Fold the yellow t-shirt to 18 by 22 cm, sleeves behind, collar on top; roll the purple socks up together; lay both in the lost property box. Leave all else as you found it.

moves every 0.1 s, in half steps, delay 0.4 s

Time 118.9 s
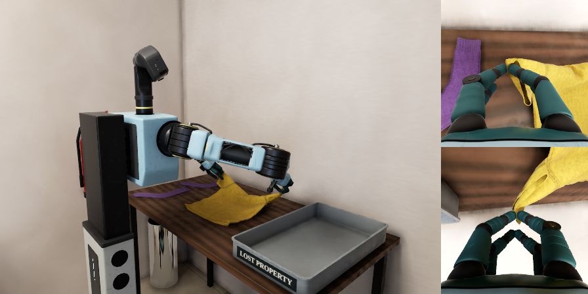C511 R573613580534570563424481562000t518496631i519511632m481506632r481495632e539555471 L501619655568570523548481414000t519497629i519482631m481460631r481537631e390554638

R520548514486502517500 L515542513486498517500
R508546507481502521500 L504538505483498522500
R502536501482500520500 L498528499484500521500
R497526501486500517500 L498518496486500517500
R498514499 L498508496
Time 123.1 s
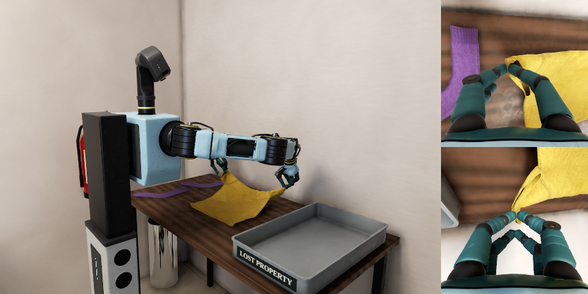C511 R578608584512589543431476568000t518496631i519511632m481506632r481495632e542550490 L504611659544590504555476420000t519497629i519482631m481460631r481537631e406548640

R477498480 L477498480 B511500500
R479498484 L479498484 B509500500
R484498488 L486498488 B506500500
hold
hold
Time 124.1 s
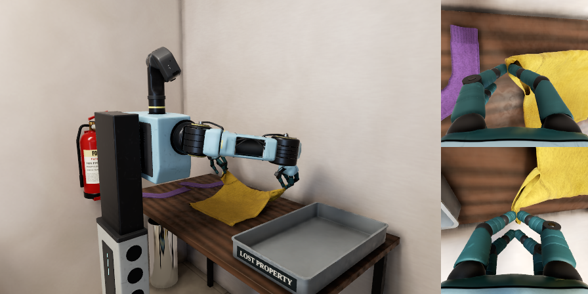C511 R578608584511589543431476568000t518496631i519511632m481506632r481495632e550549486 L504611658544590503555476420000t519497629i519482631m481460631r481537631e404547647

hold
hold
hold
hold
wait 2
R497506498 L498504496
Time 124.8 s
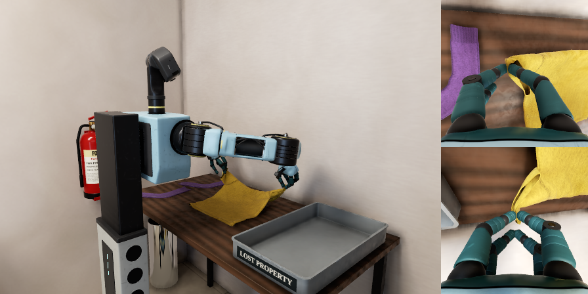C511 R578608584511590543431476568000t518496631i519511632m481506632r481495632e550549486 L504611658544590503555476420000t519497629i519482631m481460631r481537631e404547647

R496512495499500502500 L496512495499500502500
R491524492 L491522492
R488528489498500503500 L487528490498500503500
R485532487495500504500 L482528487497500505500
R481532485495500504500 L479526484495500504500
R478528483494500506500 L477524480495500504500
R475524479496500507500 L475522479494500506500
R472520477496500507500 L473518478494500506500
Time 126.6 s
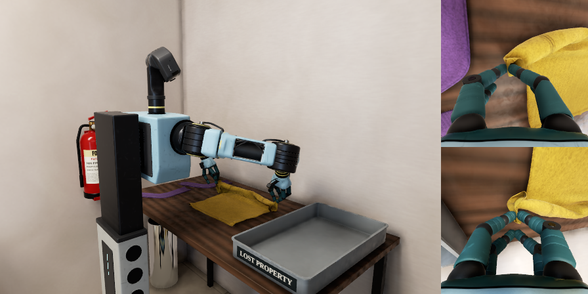C511 R566622574502593535433475570000t518496631i519511632m481506632r481495632e549554481 L492624648535593496557475422000t519497629i519482631m481460631r481537631e399550646

R483512486495500504500 L484508484
R491506492 L491504492498500503500
hold
hold
hold
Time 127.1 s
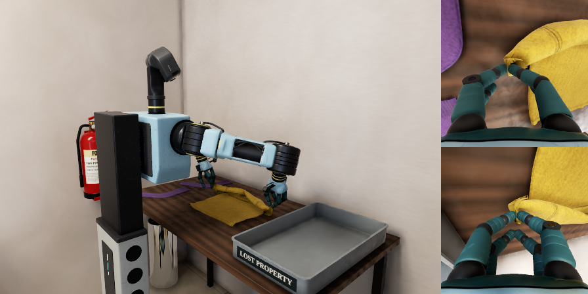C511 R560627569497595532434474571000t518496631i519511632m481506632r481495632e548555478 L486628643531595492558474423000t519497629i519482631m481460631r481537631e396550646

hold
hold
hold
hold
hold
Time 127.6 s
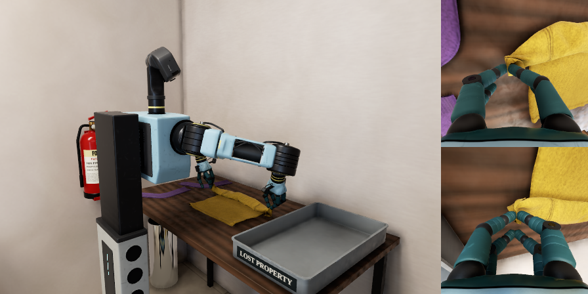C511 R559628568496595530435475571000t518496631i519511632m481506632r481495632e548555478 L485628643529595491559475423000t519497629i519482631m481460631r481537631e396551646

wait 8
R494500494e501494498 L492500493
R488502489 L486502488
R480504482499500502500 L479504481499500502500
R473504478498500503500 L473504475496500502500
R468506475497500505500 L469504473495500504500
R466508474496500507500 L468504475495500504500
R467508472 L468506475497500505500
R469508473497500505500 L469506473497500505500
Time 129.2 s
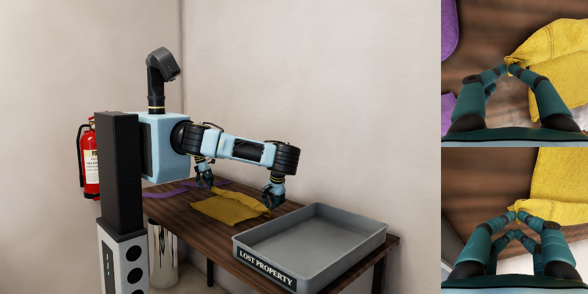C511 R558628567496595530435475571000t518496631i519511632m481506632r481495632e548554477 L483629641529595491559475423000t519497629i519482631m481460631r481537631e395551646

R469506473497498505500 L467506472495500504500
R468506475497498505500 L469504473495500504500
R473506478 L473504478
R481504485496500502500 L481502485498502503500
R489502491 L489502491
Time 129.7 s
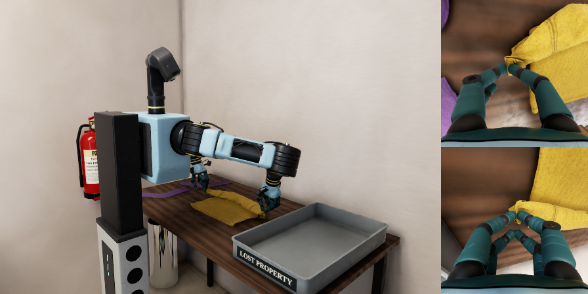C511 R551630561493596528436474572000t518496631i519511632m481506632r481495632e548555473 L477630636526596488560474424000t519497629i519482631m481460631r481537631e390550645

hold
hold
hold
hold
hold
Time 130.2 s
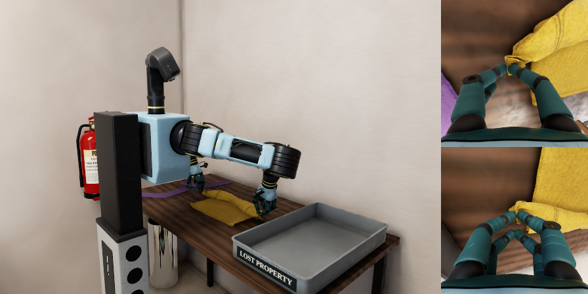C511 R546631557490596526436474572000t518496631i519511632m481506632r481495632e547555470 L472631631524596486560474424000t519497629i519482631m481460631r481537631e387550644

R502500501 L502500501
R507504504498500499500 L506504506502498504500e518496505
R513508510495500497500 L512508511504498505500
R518510513493502496500 L517510514505498507500
R522510515491502495500 L521510516505500507500
R521508516491502495500 L522508517507500508500
R521508516493500496500 L521506519506498506500
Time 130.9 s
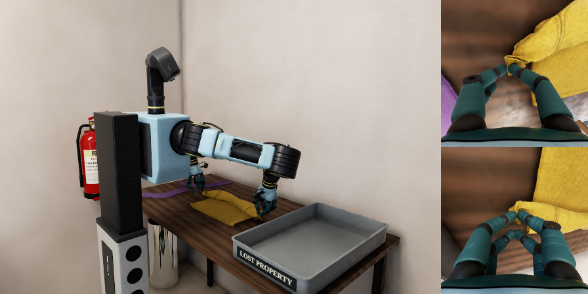C511 R547631558490596525436475572000t518496631i519511632m481506632r481495632e547555471 L472632632522597486561475424000t519497629i519482631m481460631r481537631e388550644

R521506516495500497500e505500535 L521506519504498505500
R522504517495500497500e505498535 L522506517
R522504517 L522504517503500502500
R522504517 L522504517503500502500
R522504517498502499500 L522502517
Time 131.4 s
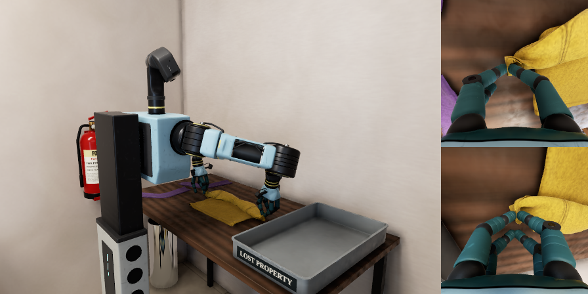C511 R552634561493598519436481574000t518496631i519511632m481506632r481495632e548556477 L477634636517598490562481424000t519497629i519482631m481460631r481537631e396551646

R522502517 L522502517501500503500
R522502517498500499500 L523502520
R522502517498500499500 L523502520502500501500
R524502518498500499500 L524502518502500501500
R524500518498500499500 L522500517
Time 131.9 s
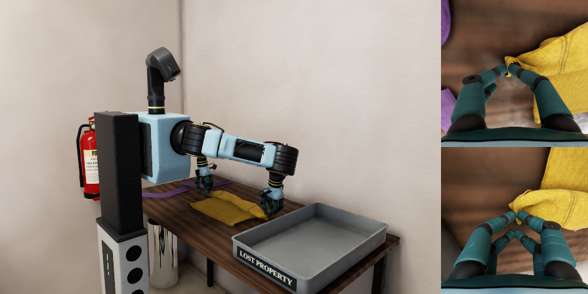C511 R557635566494598516436484575000t518496631i519511632m481506632r481495632e549556484 L482635640515599491563484424000t519497629i519482631m481460631r481537631e402552646

R522500517 L521500516502500501500
R517500514 L517500514
R513500510499500497500 L513500510502500501500
L507498504
R502498501
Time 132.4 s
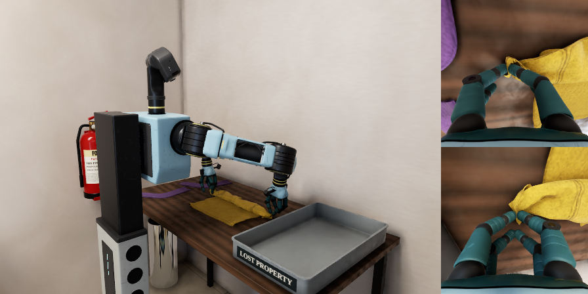C511 R562636570494599515436485575000t518496631i519511632m481506632r481495632e549557490 L487636645513599492563485424000t519497629i519482631m481460631r481537631e408553646

hold
L498498499
hold
Ri500482492m500483491r500518490 Lt500508501i500495500m500518500r500485500
Rt500504497i500489495m500491494r500510494 Lt500533501i500492500m500516500r500487500
Rt500491499i500502498m500506498r500493498 Lt500536500i500491500
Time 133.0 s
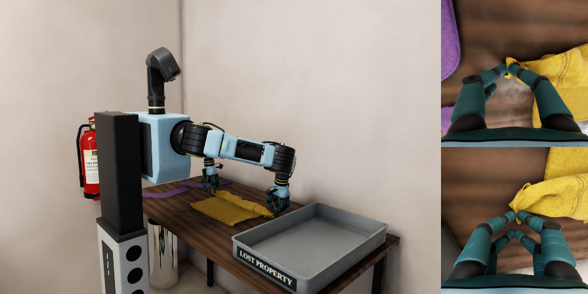C511 R565636572495599514436486575000t518496631i519511632m481506632r481495632e548558493 L489636647513599492563486424000t519497629i519482631m481460631r481537631e411554646

Rt500481499i500512499m500517499r500482499 Lt500524500i500494500
Rt500480500i500515500m500517500r500481500 Lt500504500i500499500
Rt500486501i500512501 Lt500500501i500502500m500502500r500497499
Rt500495500 Lt500495500i500509498m500508498r500491497
Lt500491498i500516496m500515496r500484495
Lt500489497i500517494m500517494r500483494
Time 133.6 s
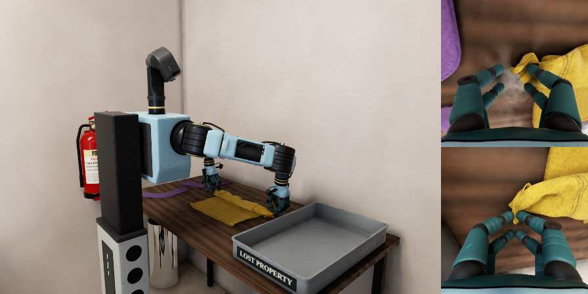C511 R565636572495599514436486575007t518489631i519512630m481510630r481491631e548558493 L489636647513599492563486424038t519529630i519475631m481475631r481525632e411553646

Lt500491498i500513496m500512496r500487496
Lt500496500i500505500m500505500r500495500
Lt500500501i500499502m500499502r500501502
Li500496503m500497503r500503503
Lt500501501m500497502r500503502
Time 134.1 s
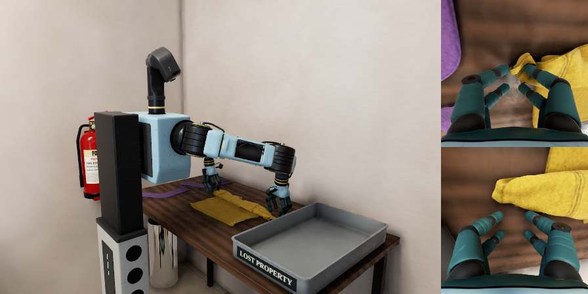C511 R565636572495599514436486575032t518476631i519524631m481524631r481476631e548558493 L489636647513599492563486424017t519521629i519487628m481487628r481512628e411553646

Lt500501501i500497502m500497502r500503502
Li500497501m500497501
Li500498501r500502501
Lm500498501r500502501
Li500499501
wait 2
Li500499500
R499486497 L498488499t500501501
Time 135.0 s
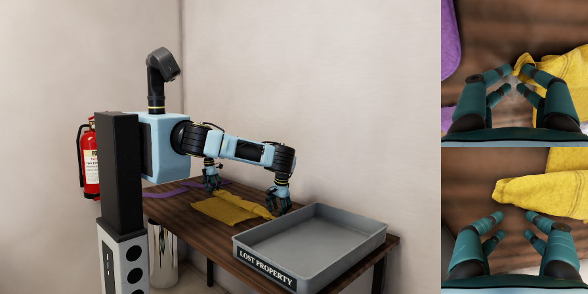C511 R565636572495599514436486575032t518476631i519524631m481524631r481476631e548558493 L489636647513599492563486424016t519519630i519487631m481486631r481512630e411553646

R500466496498500499500 L496468500503500502500
R501448494497502498500 L495448502505498503500
R502440492495502497500 L492438502505498503500t500503500i500492500m500492500r500510500
R501448494495500497500 L495446502503500502500t500505500i500490501m500490501r500512501
Re502482504 L496468500t500504500
Lm500495500
hold
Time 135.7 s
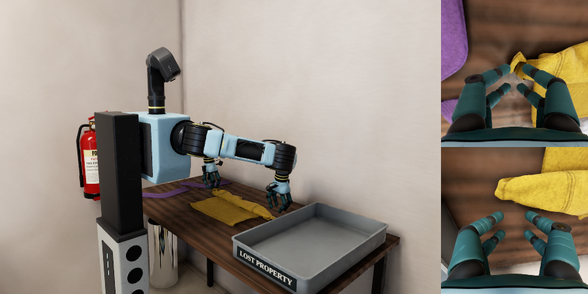C511 R565630571496599513436487576032t518476631i519524631m481524631r481476631e549556492 L489630647512599494564488424017t519520631i519486631m481486631r481512630e410552646

R499498497 Li500499500
hold
R492494493 L495496493
R480490486 L490490485501500503500
R463484477497500501500 L482484471
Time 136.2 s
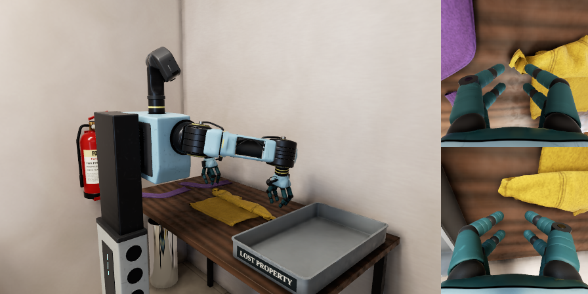C511 R565625571497599511436489576032t518476631i519524631m481524631r481476631e549552492 L488625648511599495564489424031t519524631i519477631m481476631r481523631e408549647

R441480466495500502500 L474480457502500505500
R427478459495500502500 L466478446501500507500
R420482455493500501500 L463482440501500507500
R418486454493500501500 L460486436501500507500
R417490455492500502500e500490472 L459490435501500507500e489490499
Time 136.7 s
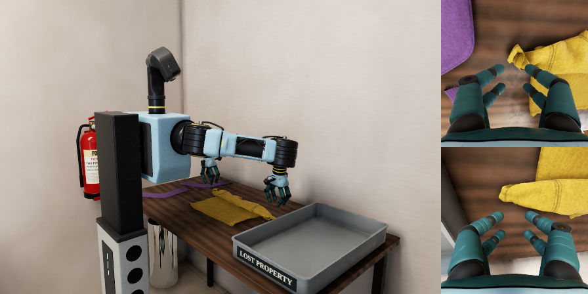C511 R562623568497599510436490576032t518476631i519524631m481524631r481476631e550552489 L487623645510599496564490423031t519524631i519476631m481476631r481524631e407549647

R416494457e498492476 L458494432500500509500
R415498459494500503500e498492478 L456498431
R414506458492500502500e498502487 L454506428498500508500
R415514459492500502500 L452514427498500508500
R416522462492500502500 L451522428500500509500
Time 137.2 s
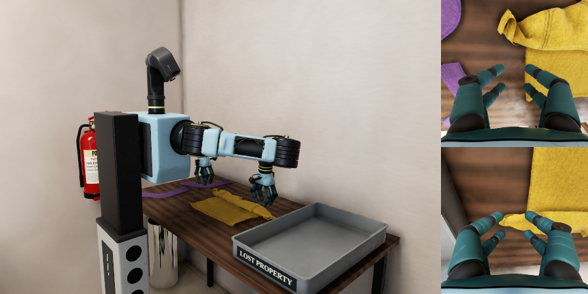C511 R545620558497600506436494576032t518476631i519524631m481524631r481476631e550550480 L479620632505600497564494423031t519524631i519476631m481476631r481524631e403547647

R419530465494500503500 L451530428501500507500
R422536467494500503500 L453534429501500507500
R424540468495500502500 L453540429
R434538474495500502500 L458538440500500504500
R450530479 L468532452
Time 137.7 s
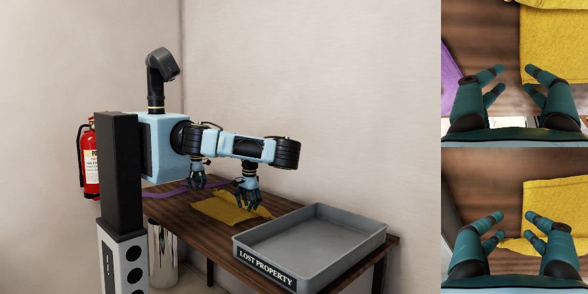C511 R527622550497600501436497577032t518476631i519524631m481524631r481476631e549550477 L469623616500600497564498423031t519524631i519476631m481476631r481524631e401547647

R468520487 L478520469
L488510484499500502500
hold
hold
hold
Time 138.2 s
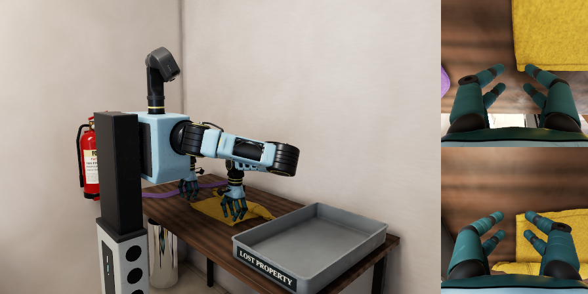C511 R513630544496600497436500577032t518476631i519524631m481524631r481476631e548555479 L460630603496600497564500424031t519524631i519476631m481476631r481524631e402552646

R498500499
R498504499 L499502497
R498508499498500499500 L499506497
R498512499 L499510497
R498512499 L500512500
R498512499 L500512500
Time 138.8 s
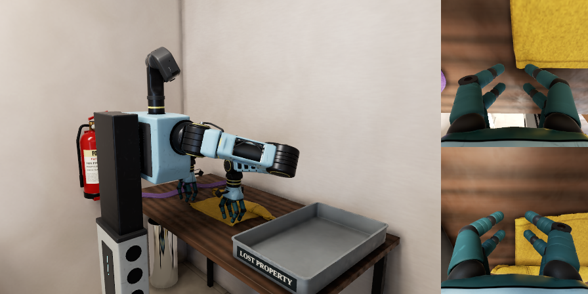C511 R512631543496600497436499577032t518476631i519524631m481524631r481476631e548556479 L459631602496600497564500423031t519524631i519476631m481476631r481524631e403553646

R498512499 L499512497
R498512499 L499512497
R498512499 L499512497
R498512499 L498512499
R498512499 L498512499
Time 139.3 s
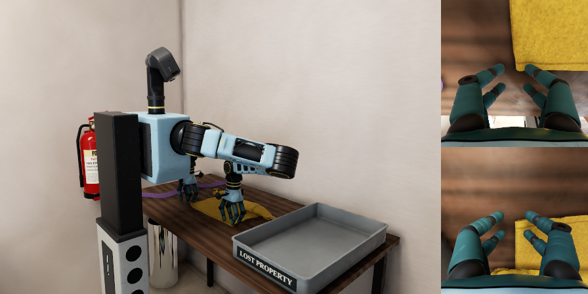C511 R512634543496600496436500577032t518476631i519524631m481524631r481476631e548557480 L459634602495600497564500423031t519524631i519476631m481476631r481524631e403554646

R498512499 L498510499
R498512499 L499510497
R498512499 L499512497
R498512499e501498507 L499512497
R498512499 L499512497
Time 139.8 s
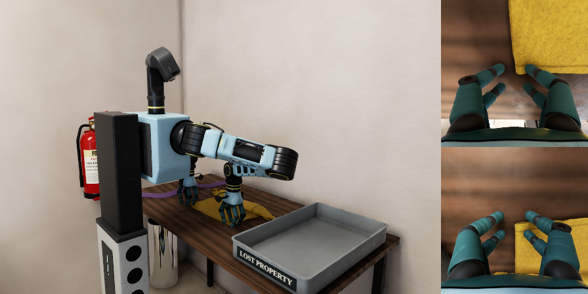C511 R512636543496600496436500577032t518476631i519524631m481524631r481476631e548559481 L459637602495600497564500423031t519524631i519476631m481476631r481524631e404555646

R498500499 L498500499
hold
Lt500502501
Rm500501501
hold
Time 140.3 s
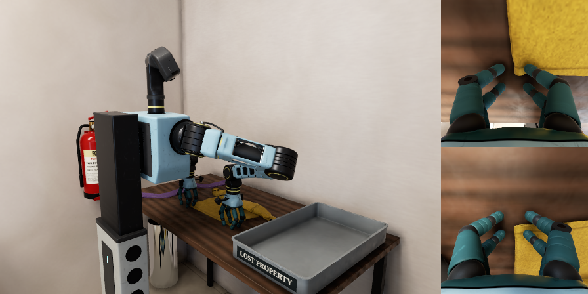C511 R511639543496600497436500577032t518476631i519524631m481523630r481476631e548559481 L460638601496600497564500423030t519523631i519476631m481476631r481524631e405556646

hold
Ri500499500m500500501r500502500 Lt499500500i500502500m500501500r500499500
R501500498t500504500i500495500m500495500r500506500 Lt500495500i500506500m500505500r500495500
hold
Rt500504500i500495500m500494500r500506500 Lt500495500i500506500m500505500r500495500
Rt500504500i500495500m500495500r500506500 Lt500495500i500506500m500505500r500495500
R498500499t500504500i500495500m500495500r500506500 Lt500495500i500506500m500505500r500495500
Rt500504500i500495500m500495500r500506500 Lt500495500i500506500m500505500r500495500
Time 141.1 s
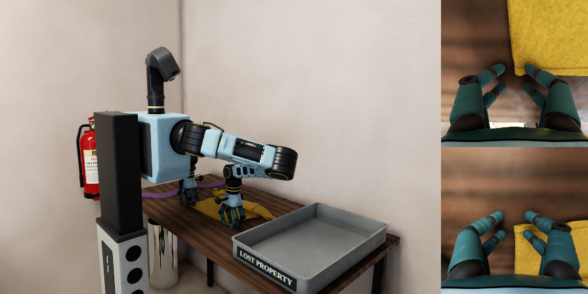C511 R511638543496600496436500577030t518476631i519523631m481523631r481477631e548559481 L460638601496600497564500423029t518523631i519478631m481477631r481523631e404556646

Rt500504500i500495500m500495500r500506500 Lt500495500i500506500m500505500r500495500
Rt500504500i500495500m500495500r500506500 Lt500495500i500506500m500505500r500495500
Rt500504500i500495500m500495500r500506500 Lt500495500i500506500m500505500r500495500
Rt500504500i500495500m500494500r500506500 Lt500495500i500506500m500505500r500495500
Rt500504500i500495500m500494499r500506499 L498502499t500495500i500506500m500505500r500495500
